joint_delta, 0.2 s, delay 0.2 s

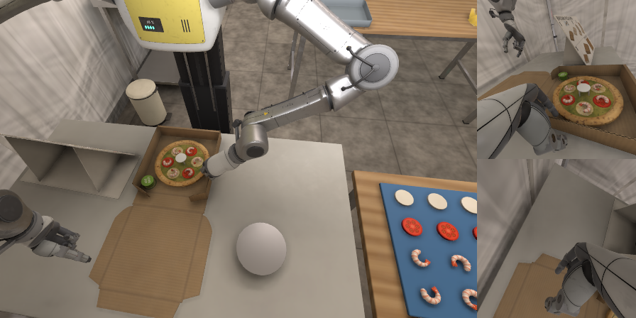R joints 91 33 -126 55 -47 52 -52, 739 -115 1001, 16 62 -77, -21 -74 -64, 31, tips 13 18 134, 17 84 136, 6 47 80, -10 44 71. L joints 36 66 -86 126 41 -22 36, 385 148 904, -29 -23 -93, -61 79 0, 24, tips 14 -23 134, 17 -79 135, 7 -47 80, -11 -43 72. Torso joints 888. Base. Camera 787 313 1603, -54 -10 -84, -14 99 -3

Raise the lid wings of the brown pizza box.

R500500500499500500500499t500499500i500500499m501500500r500500500 L538555441484571578429499t500500500i500500500m500500500r500500500 B500500500
